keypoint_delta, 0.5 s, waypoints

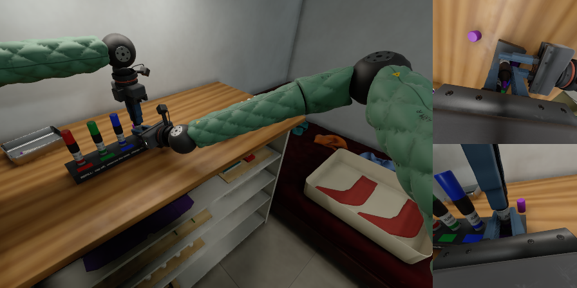R -271 380 594, -84 18 52, 52 0 85, 20. L -267 333 594, 0 100 0, 80 0 -61, 24. Base. Camera 437, 0 59 80, 100 0 0

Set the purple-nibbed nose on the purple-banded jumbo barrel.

R500500501510500516489500482 L501501500516501497483501502 B500500500
